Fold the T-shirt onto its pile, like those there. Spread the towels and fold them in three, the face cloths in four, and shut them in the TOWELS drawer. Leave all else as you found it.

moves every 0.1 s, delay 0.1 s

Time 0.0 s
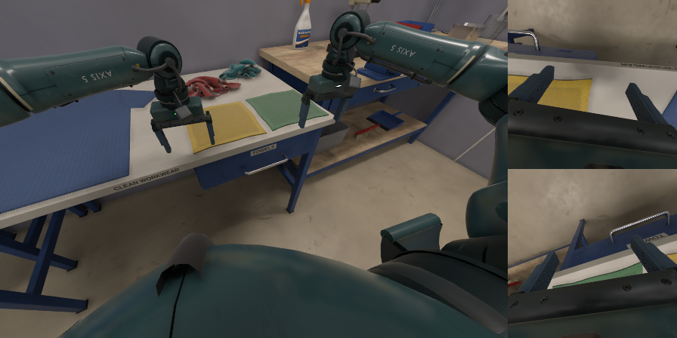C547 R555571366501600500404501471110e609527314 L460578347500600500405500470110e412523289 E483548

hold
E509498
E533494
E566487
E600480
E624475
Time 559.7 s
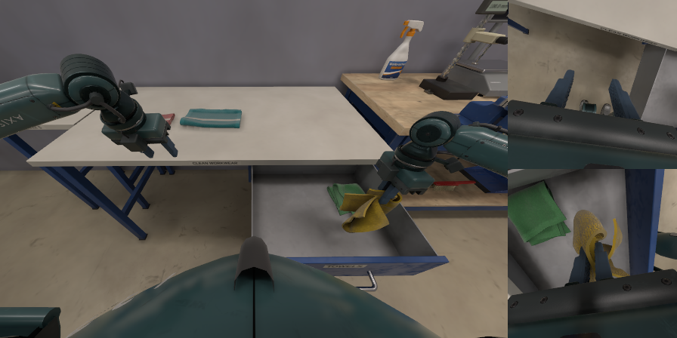C545 R596602321499599487501487401009e636545264 L443575341501594533600498502054e382535280 E500546

R505506491493499499500 L490502496500501502500
L496501498
R500501499499500500500
hold
hold
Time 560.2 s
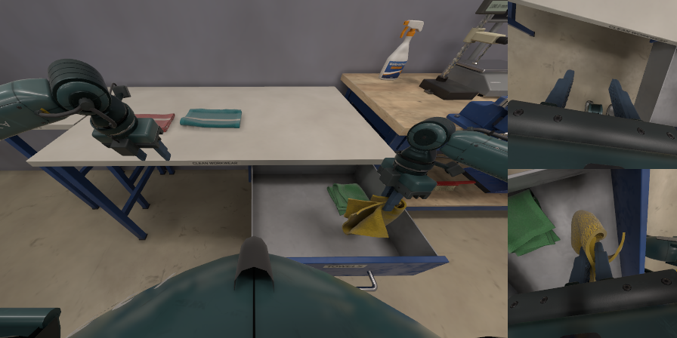C545 R598604318500598479501479402009e635546264 L439575339499594534600500501054e380535276 E500546

hold
R500499500499500500500
hold
R500500501
hold
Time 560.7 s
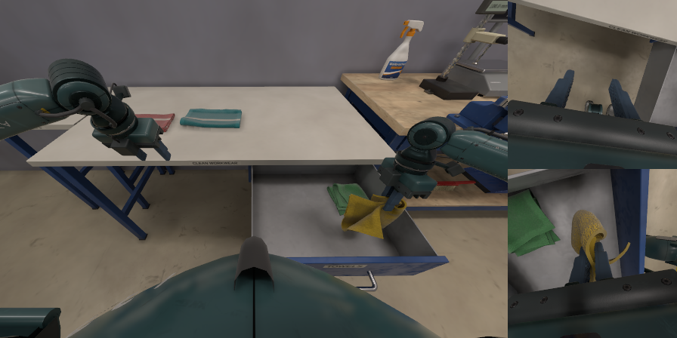C545 R598604318500598479501479402009e635546264 L439575339499594534600500501054e380535276 E500546

R500500500
hold
hold
hold
hold
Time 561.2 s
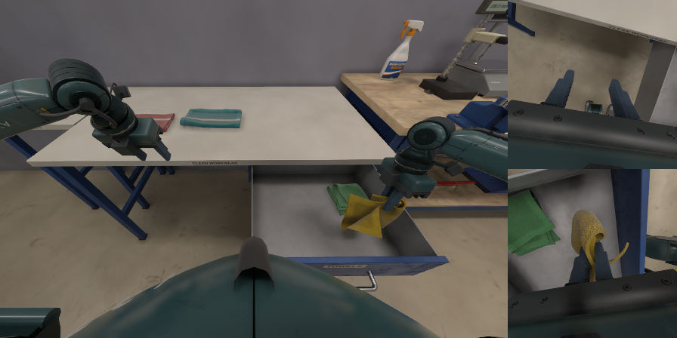C545 R598604318500598479501479402009e635546264 L439575339499594534600500501054e380535276 E500546

hold
hold
hold
hold
hold
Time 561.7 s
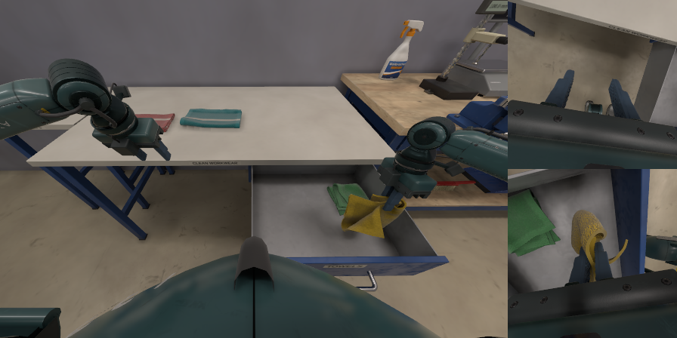C545 R598604318500598479501479402009e635546264 L439575339499594534600500501054e380535276 E500546

hold
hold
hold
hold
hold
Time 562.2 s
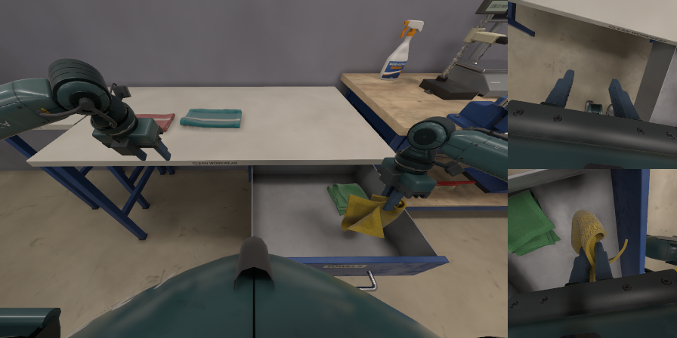C545 R598604318500598479501479402009e635546264 L439575339499594534600500501054e380535276 E500546

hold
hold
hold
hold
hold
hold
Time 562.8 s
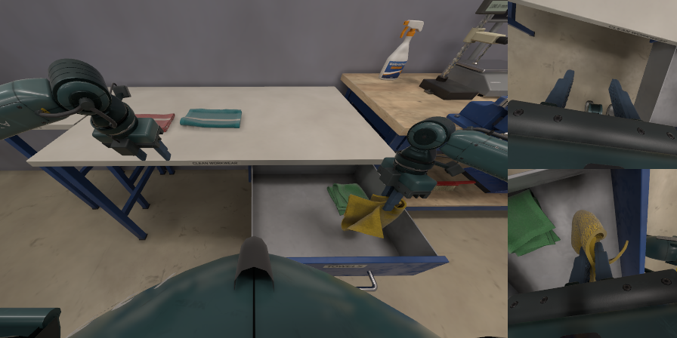C545 R598604318500598479501479402009e635546264 L439575339499594534600500501054e380535276 E500546

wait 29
R500500499
R500501497499500500500
R501502494498500500500
R501503490497500500500
R501505487496500500500
R502507485496500500500
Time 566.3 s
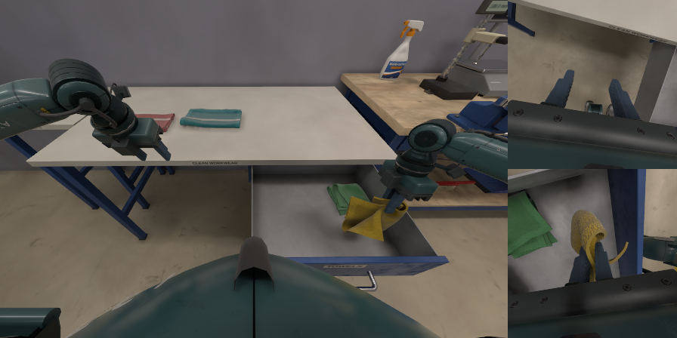C545 R598605316500597477501477403009e636546263 L439575339499594534600500501054e380535276 E500546

R503509485495500500500
R502510485495500500500
R502511486494500500500
R502512487494500500500
R502513488495500500500
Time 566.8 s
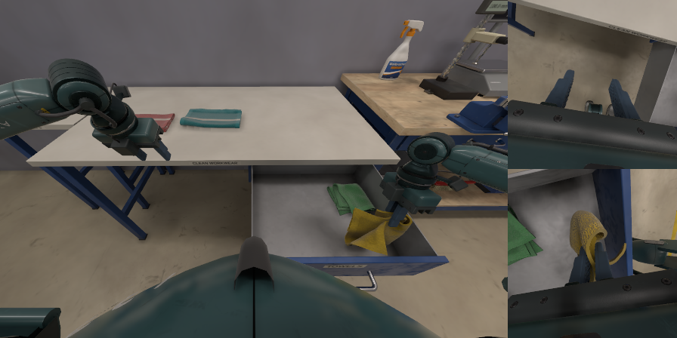C545 R599610308500595469501469405009e637546260 L439575339499594534600500501054e380535276 E500546

R502514491495500500500
R503515494494500499500
R503515499495500500500
R504515503495500500500
R505514507495500500500
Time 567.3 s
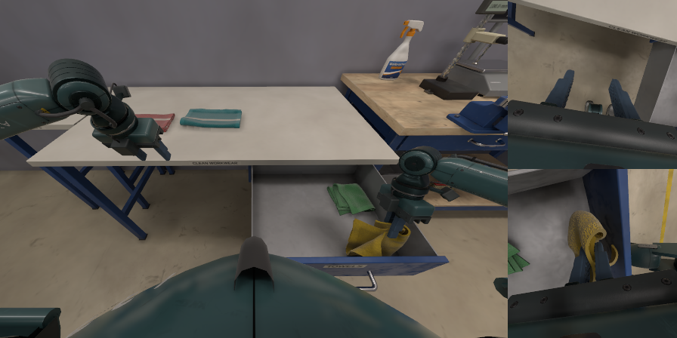C545 R601617304500592461501461408009e636549261 L439575339499594534600500501054e380535276 E500546

R505513510496500500500
R505512511497500500500
R505511511497500500500
R505511511497500500500
R505511511497500500500
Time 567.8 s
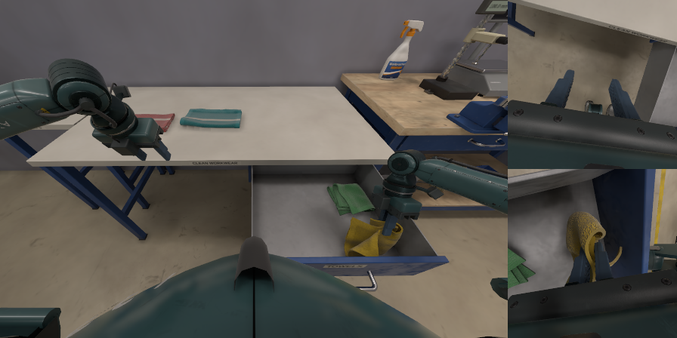C545 R604624309500589455501455411009e633553268 L439575339499594534600500501054e380535276 E500546

R505512511497500499500
R505512511497500499500e492505514
R506511511497499500500 Le499498499
R506510512497500500500
R505511511497500500500
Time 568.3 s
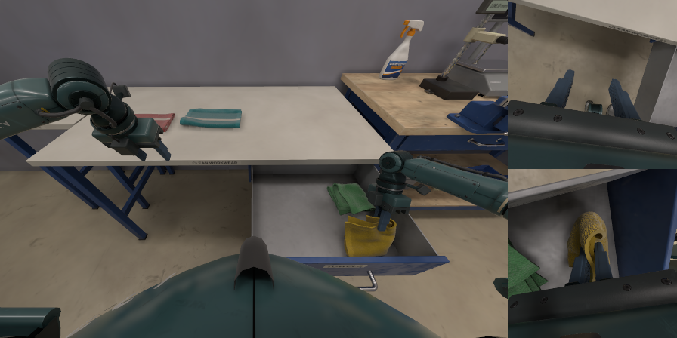C545 R607631315500587450501450413009e628557275 L439575339499594534600500501054e380535276 E500546

R505512511
R506510512498500500500
R506510512497500500500
R505509512
R504508511
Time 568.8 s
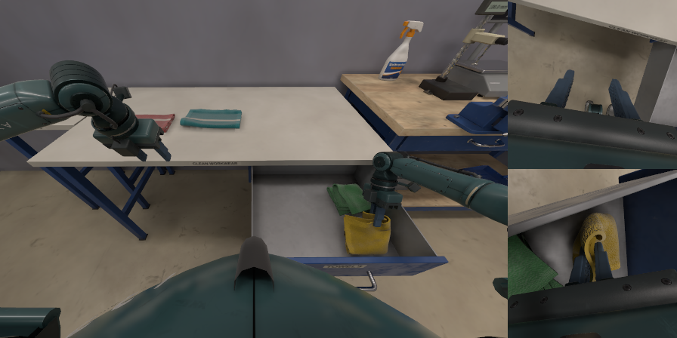C545 R610637321500584446501446416009e622561282 L439576339499594534600500501054e380535276 E500546

R504506508499500499500
R503504506
R501502503499500500500
hold
hold
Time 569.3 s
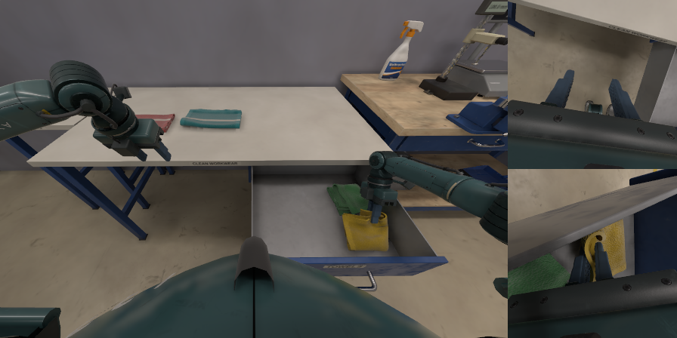C545 R611640325500584445500445416009e618563286 L439576339499594534600500501054e380535276 E500546

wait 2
R500501500500500500510
R501502500500500500516
R501503501
R500503501500499500515
R500501502
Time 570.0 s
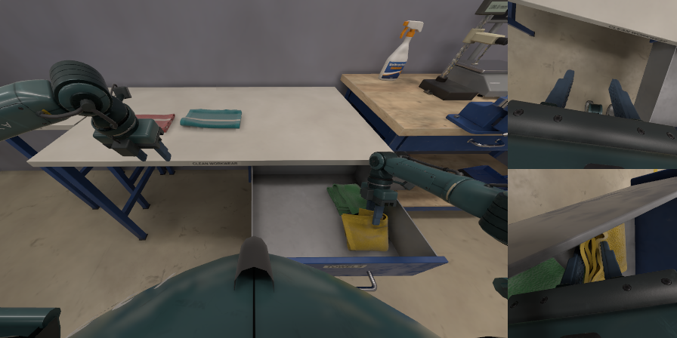C545 R611640325500584445500445416025e618564287 L439576339499594534600500501054e380535276 E500546

R500499504501500500511
R499494509503500500500
R498489514505500500500
R498482516507500500500
R498478516508500500500
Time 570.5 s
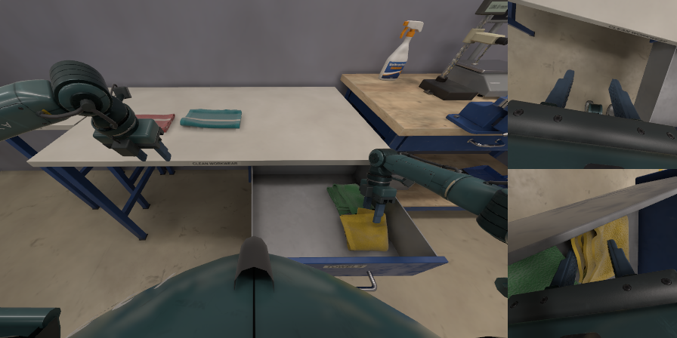C545 R611638329501586449501449414045e617563287 L439576339499594534600500501054e380535276 E500546

R498475514510500500500
R497475511511500500503
R497474507512501500500
R496474504512501500500
R494473501513500501500
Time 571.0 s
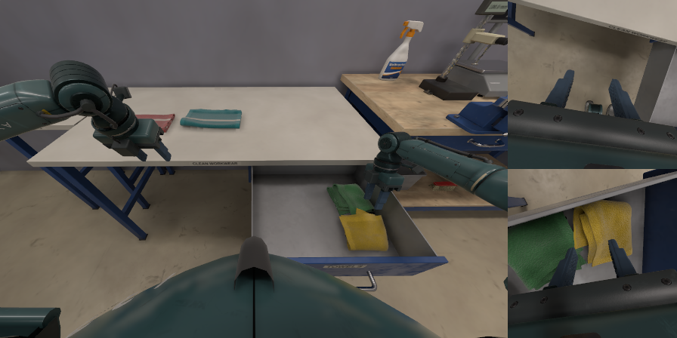C545 R610626335501594466501466406048e624556282 L439576339499594534600500501054e380535276 E500546

R493474500513500501500
R491474499514500500500
R490475499514500500503
R488475499514500500500
R488476498514500501504
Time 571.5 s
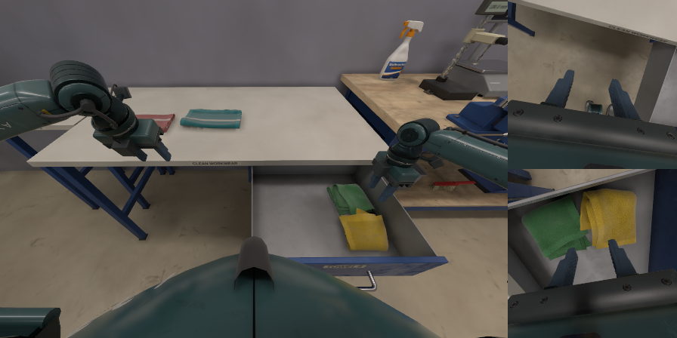C545 R605611336500600491501491400049e632550271 L439576339499594534600500501054e380535276 E500546

R486477498514500501500
R485477499514500501500
R484477500514500500500
R483478501514500500500
R481479501513500501500
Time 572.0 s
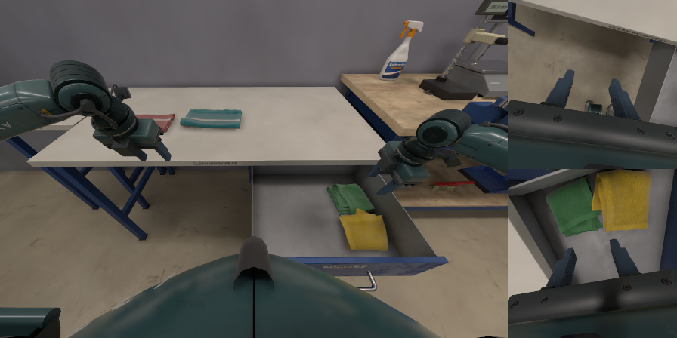C545 R598599335500598518501518402053e637545261 L439576339499594534600500501054e380535276 E500546

R480481502512500501503
R478481503512500500500
R478482503511500500500
R479485502510500500500
R481488502508500500500
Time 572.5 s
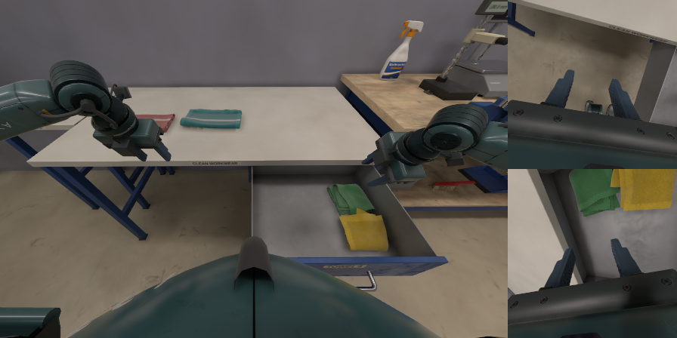C545 R587588337500591540501540409056e637543259 L439576339499594534600500501054e380535276 E500546

R485491503506500500500
R489493502504500500500
hold
R498499500501500500500
hold
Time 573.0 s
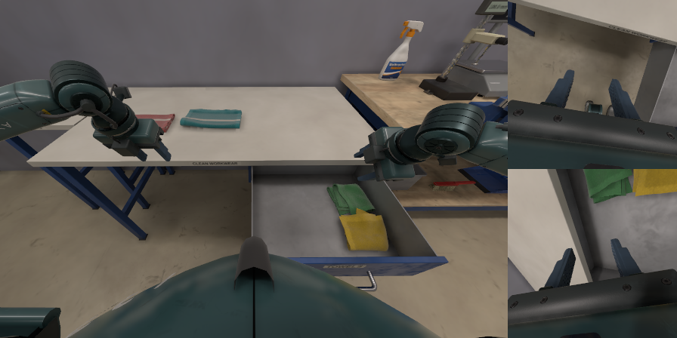C545 R579583337500587550501550413056e636544262 L439576339499594534600500501054e380535276 E500546

hold
hold
B500503500
B501509500
B501516500
B502522501
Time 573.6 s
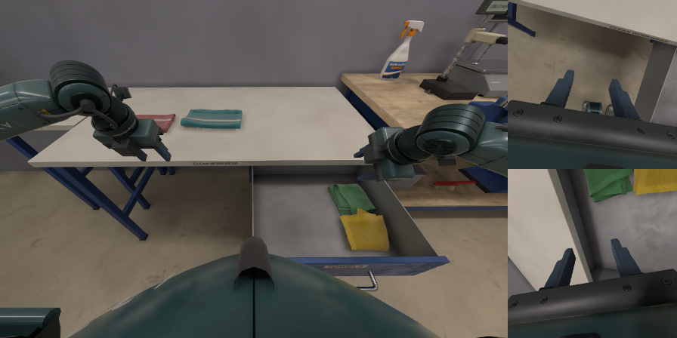C545 R579583338500587550501550413056e636544262 L439576339499594534600500501054e380535276 E500546

B502526501
B503530501
B503533501
B503535501
B503535501
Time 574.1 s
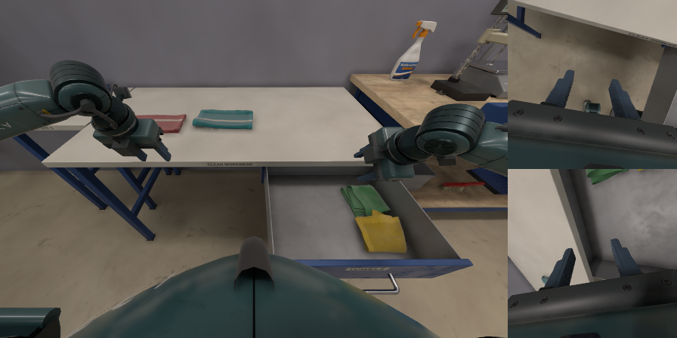C545 R579583338500587550501550413056e636544262 L439576339499594534600500501054e380535276 E500546

B503534501
B502532502
B502529501
B502525501
B502520501
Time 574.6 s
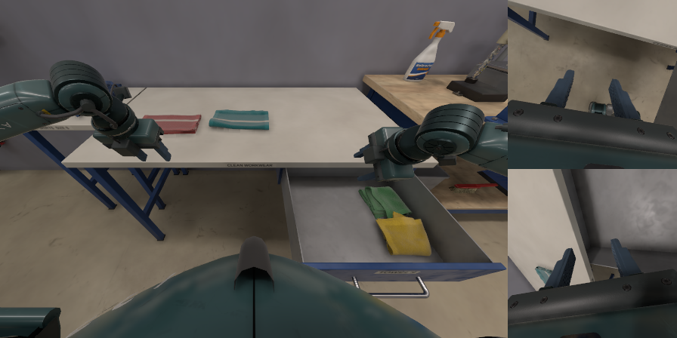C545 R579583338500587550501550413056e637544262 L439576339500594534600500501054e380535276 E500546

B501513501
B501507500
B502504500
B509508500
B517516500
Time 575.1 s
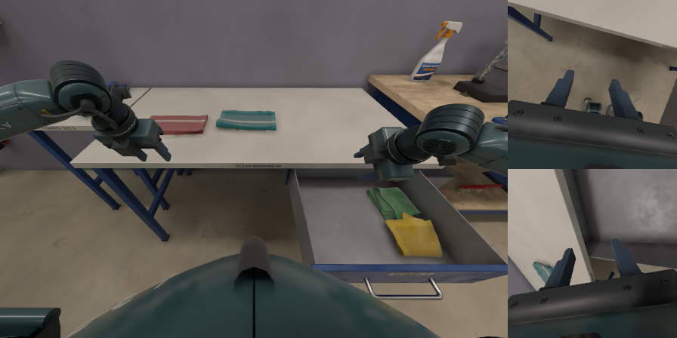C545 R579583338500587550501550413056e636544262 L439576339499594534600500501054e380535276 E500546

B525524500
B530529501
B531530501
B528527501
B522521500
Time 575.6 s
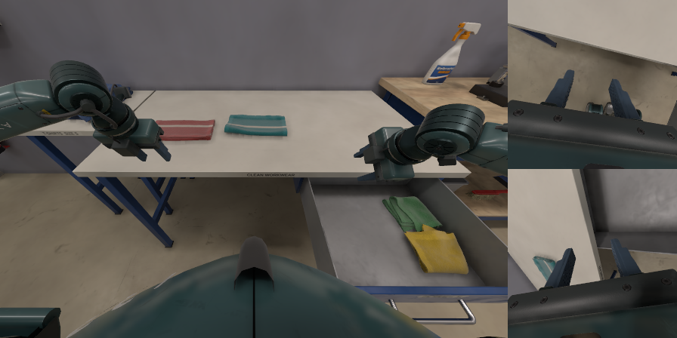C545 R579583337500587550501550413056e636544261 L439576339499594534600500501054e380535276 E500546

B515514500
hold
hold
hold
hold
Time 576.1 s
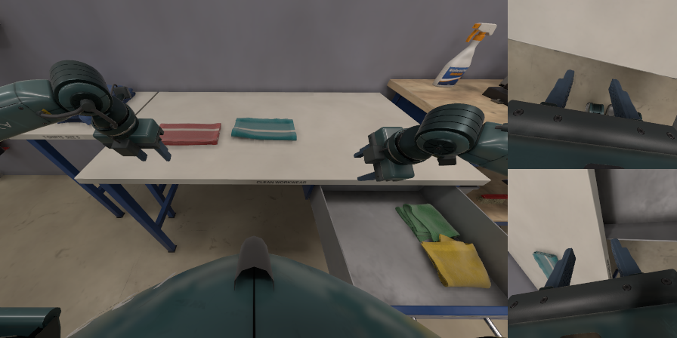C545 R579583338500587550501550413056e636544262 L439576339500594534600500501054e380535276 E500546

hold
hold
hold
L501500500
L505500501500501498500
L511500502500503496500
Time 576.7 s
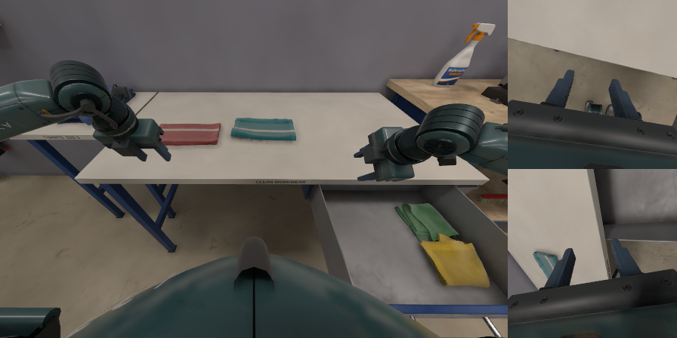C545 R579583338500587550501550413056e636544262 L439576339499594534600500501054e380535276 E500546

L518500503500506493500
L527499503499508490500
L534498504499509487500
L541495505500511484500e506501509
L548491505501512481500e506501510
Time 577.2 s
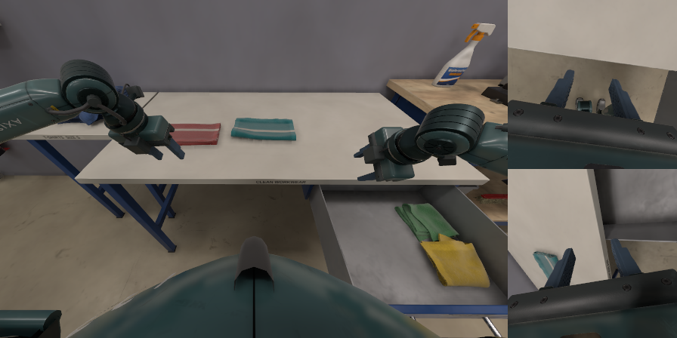C545 R579583338500587550501550413056e636544262 L451575341517593532598485490054e382536279 E500546

Re500500500 L553485505502512478500e508501512
L557480505502512475500e509504514
L559473506503511473500e509505514
L559465507504510470500e512507515
L557458509504507468500e511507514
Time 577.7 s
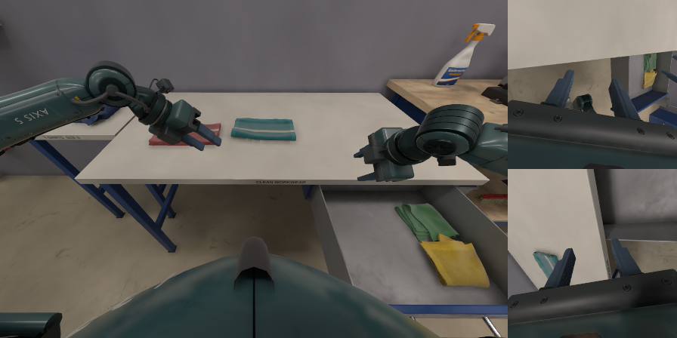C545 R579583338500587550501550413056e636544262 L480566344560576526580448469054e387538286 E500546

L553451513505504466500e513506515
L547445518505501464500e514508515
L538441524505497464500e515511515
L527441530504492464500e517512515
L517443536502488465500e517512514
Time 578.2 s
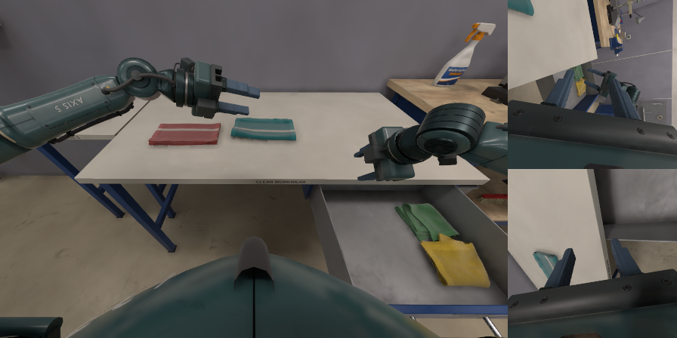C545 R579583338500587550501550413056e636544262 L506539352593524527534416458054e395541295 E500546

L506448543500484467500e520512515
L496458548497480470500
L488470551494477473500e519511512
L483485552490475476500e522511513
L480503551485474483500e520509511
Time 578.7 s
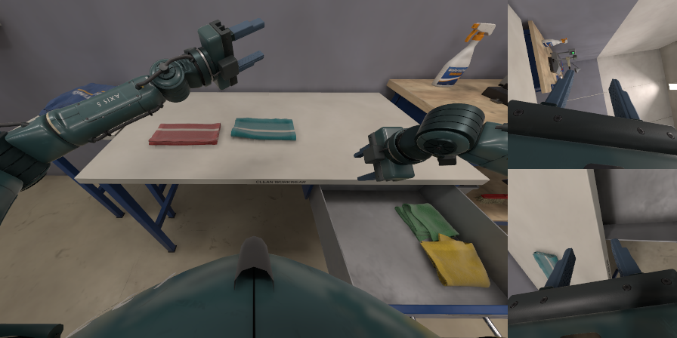C545 R579583338500587550501550413056e636544262 L508515375579473555494407464054e405547303 E500546

L480517547482475488500e519507510
L482530540479477493500e517506508
L484541534477479497500e518505508
L487547525476481501500e517505507
L490552516475484504500e516505506
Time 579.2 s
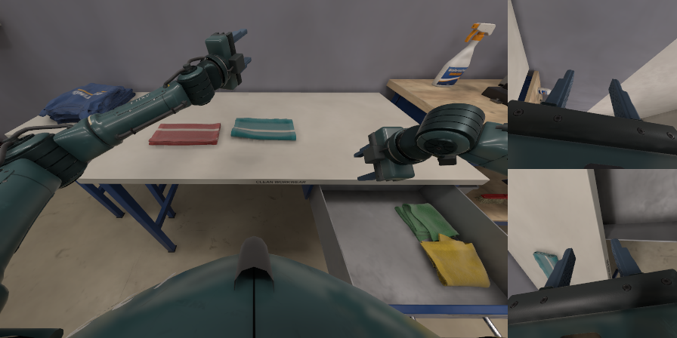C545 R579583338500587550501550413056e636544262 L499525398542486590485401491054e415551308 E500546

L493553508475487506500e516504506
L496549501476491506500e514503505
L499546496477493507500e513503504
L500540492480495507500e512501504
L501535490482497506500e509500503
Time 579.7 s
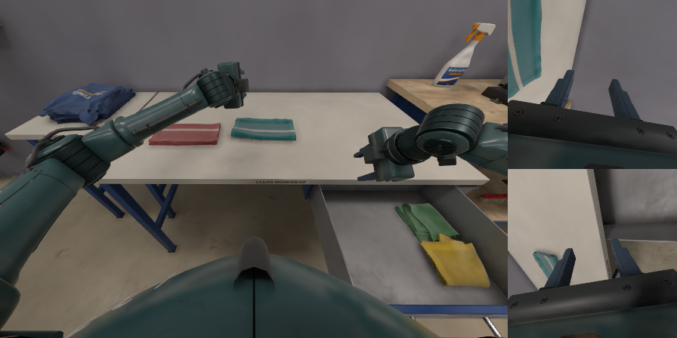C545 R579583337500587550501550413056e636544262 L495552402521530593493406532054e423553310 E500546

L502529490485499505500e508502502
L501521491489500505500
L501514493492500503500
L501508496495500502500
hold
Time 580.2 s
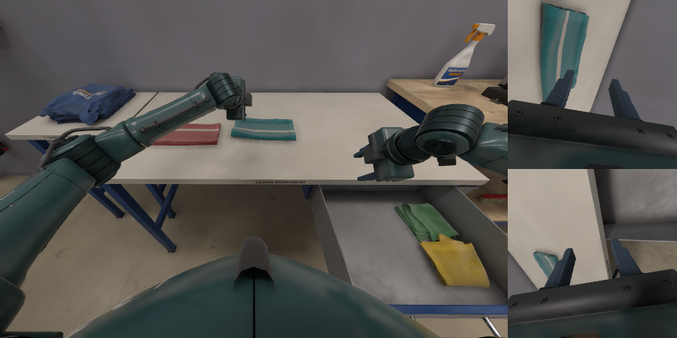C545 R579583338500587550501550413056e636544262 L496566397515554583500416555054e426554311 E500546

hold
hold
R496497506501500500500 L500501502
R491495513502500501503 L500502504500500499503
R485492522504500501500 L500504506
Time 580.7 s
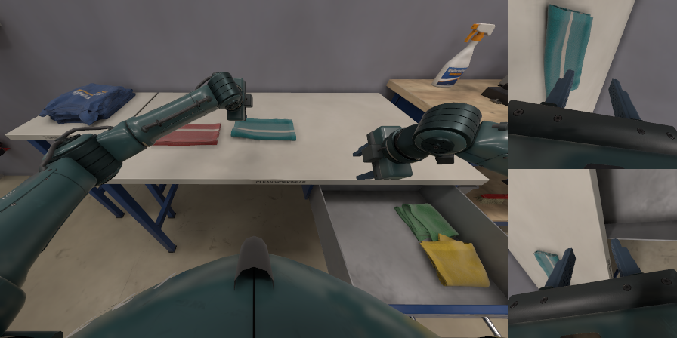C545 R578583339500586551501551414056e636544263 L496567397514556582501417556055e427553312 E500546

R482491528505499501503 L500505508
R479490533506499501500 L501506510501501499500
R477491537507499501500 L501508512501501499504
R476492539508500502500 L501509512
R477493540507500502504 L501508512501501499500
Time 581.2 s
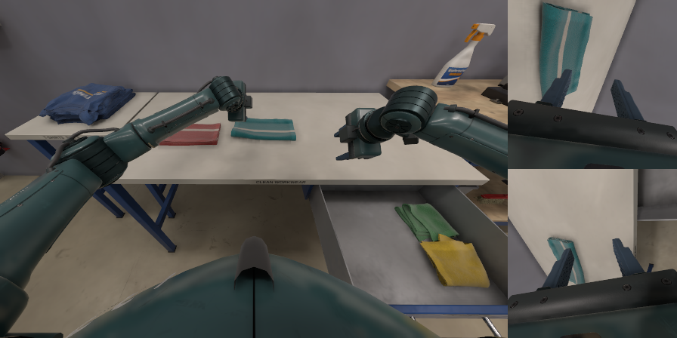C545 R568578356497581559501559419060e629548277 L496571402516555582500417556061e429555312 E500546

R477494541507499501500 L501509513
R477496541508499501500 L500510514500501499505
R479498540508499502500 L501510513
R480498542507499502504e478501522 L501511514501501500500
R481499542507499501500e476501522 L501512514501501500500
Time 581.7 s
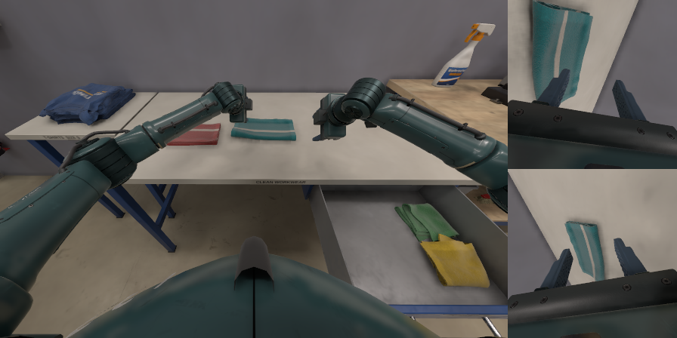C545 R555576378494572569500569428068e617552292 L497576409518554582499417555066e433556312 E500546

R482499543508499501500 L501512514501501499504
R483503542507500501500 L501512515
R484506542507500501504 L502513515
R485512540507499501500 L501514515
R486517540507499501500 L501514514501501499504
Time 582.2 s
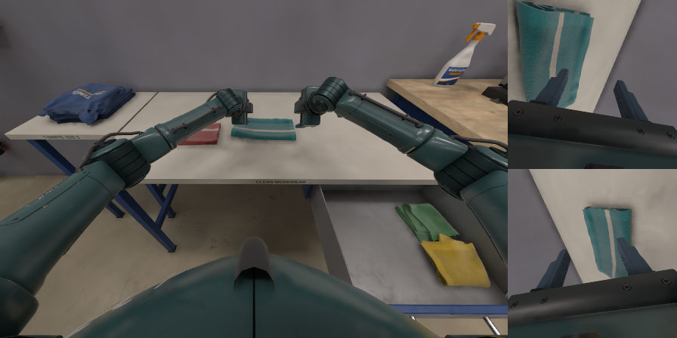C545 R546577401493563577500577437072e603554303 L497582417519553583500416554070e439557313 E500546

R488521538506499501500 L501514514
R489523536506499501503 L501514514
R491523533505499501500 L502513512
R492522529505499500500 L501512511501500500500
R495517523504500500500 L500509509
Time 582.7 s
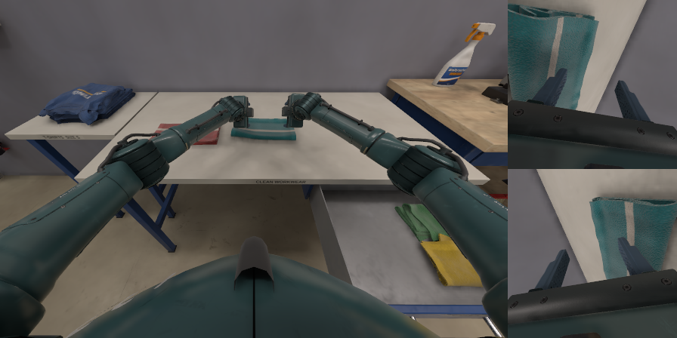C545 R540588420490555583500583444075e586558310 L498590424521552583500415553074e449557314 E500546

R497513516 L501506506
R499507508 L501503503
R500502502501500500500
hold
hold
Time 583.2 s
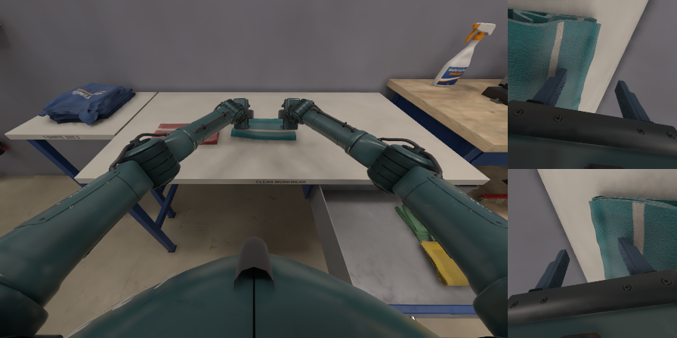C545 R538593425490553584500585447075e577559312 L498592427521552583499415553074e455557313 E500546

hold
R500501500
R500502500 L500501500
R500502500 L500502500
R500503500 L500503500
R500503500 L500504500
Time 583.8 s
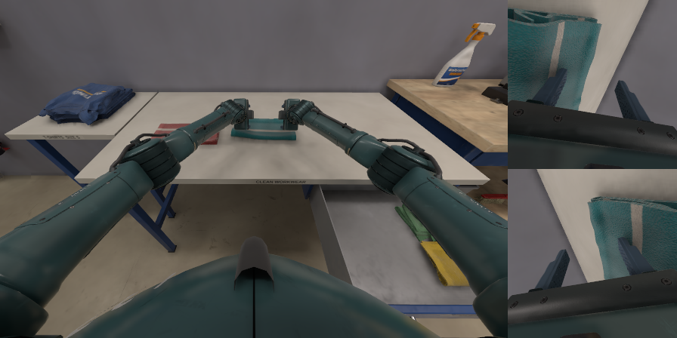C545 R538593425490553584500585447075e577560312 L498593427520552583499415553074e455557313 E500546

R500503500 L500504499
R500503500 L500504499
R500503500 L499503500
R500502500 L500502500
L500502500
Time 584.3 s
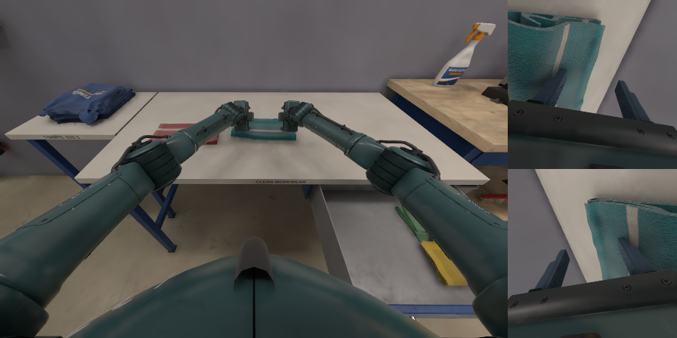C545 R538595425490553584500585447075e577561311 L498595427521552583499415553074e455558313 E500546

R500501500
hold
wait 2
R500501500 L500502500
R500502499
R500502497 L500502497
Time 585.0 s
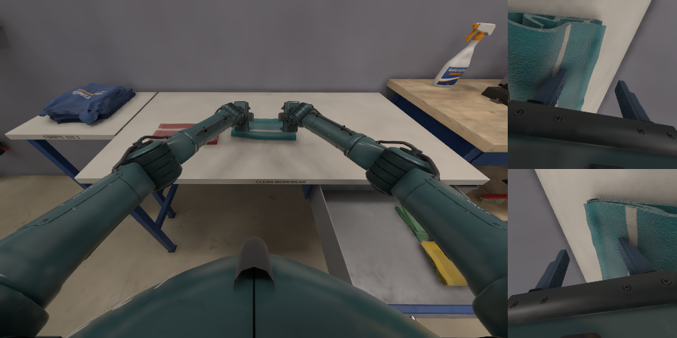C545 R538596425490553585500585447075e577561311 L498595427521552583499415553074e456558313 E500546

R500501494 L500502494
R500501490 L499502489
R500501487 L499501486
R500501484e517503494 L499501483
R500500482e519502493 L500501481
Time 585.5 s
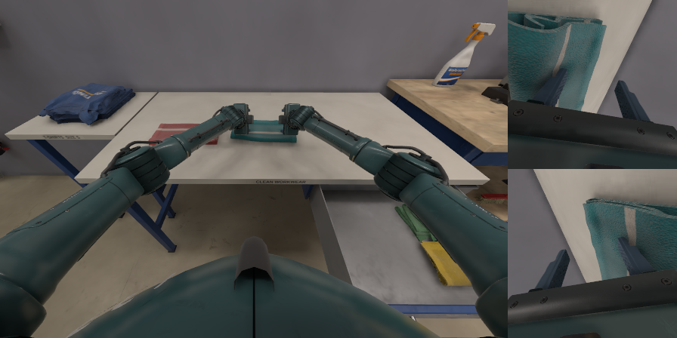C545 R538596420490552585500585447075e581563310 L498595422520551583499415552074e448561313 E500546

R501501482 L500502481
R500501482 L499501481
R500500482 L499501481
R500500482 L500501481
R500501483 L500502481e484503496
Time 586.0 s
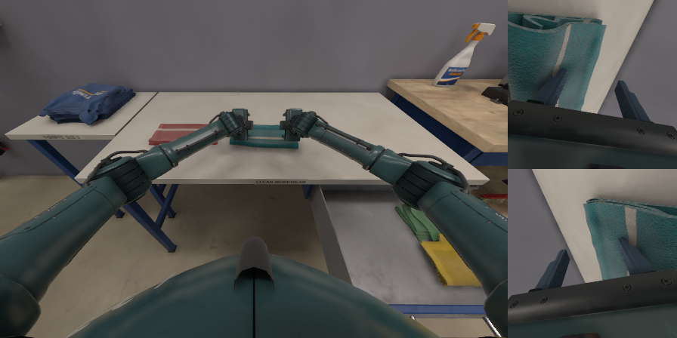C545 R538596411490552585500585447075e590565306 L498595412520551583499415552074e437566310 E500546

R500501483 L499502481e484503495
R500500482 L499501481
R500501482 L500501482
R500501483 L500501482
R500500483 L500501481
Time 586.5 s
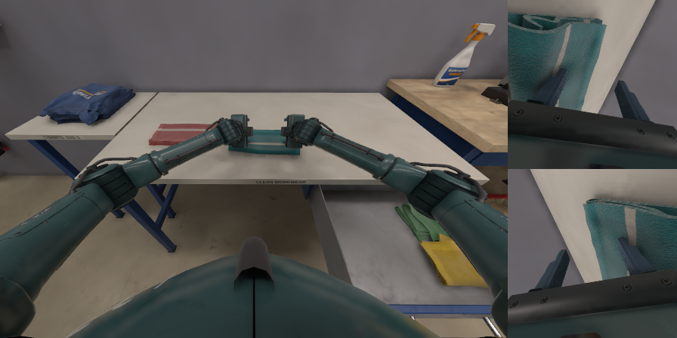C545 R538596401490552585500585447075e597567302 L498595402521551583499415552074e430568308 E500546

R500501484 L499501483
R501501485 L500501485
R500500489 L500501488
R500501492 L500501491
R500501496
